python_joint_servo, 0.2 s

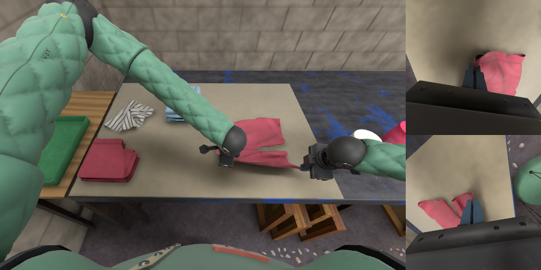R joints 66 87 -98 144 46 -65 -14, 451 -387 919, 29 0 -96, -95 16 -28, 3. L joints 96 10 -124 125 59 -69 25, 511 -90 895, 29 1 -96, 95 -16 28, 3. Torso joints 769. Base. Head 0 52. Camera 136 -6 1521, 62 0 -79, 0 -100 0
right.servo_j([1.151, 1.516, -1.713, 2.509, 0.801, -1.140, -0.237])
right.gripper.move(0.003)
left.servo_j([1.681, 0.178, -2.166, 2.186, 1.025, -1.200, 0.443])
left.gripper.move(0.003)
torso.move(0.769)
base.move(0.000, 0.000, 0.000)
head.move(-0.001, 0.899)

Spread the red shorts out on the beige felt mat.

right.servo_j([1.214, 1.496, -1.692, 2.484, 0.937, -1.193, -0.311])
right.gripper.move(0.005)
left.servo_j([1.694, 0.205, -2.140, 2.166, 1.107, -1.170, 0.392])
left.gripper.move(0.005)
